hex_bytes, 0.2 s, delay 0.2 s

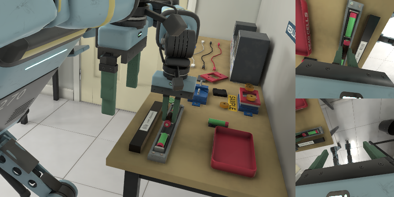R -26 211 463, 0 100 0, -26 0 -97, 110. L 97 381 705, 0 100 -1, -97 1 26, 16. Base. Camera 446, 4 42 90, 100 -9 0

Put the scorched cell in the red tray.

8008008008008008000007B05F47FB80A7E8727FF8800800800
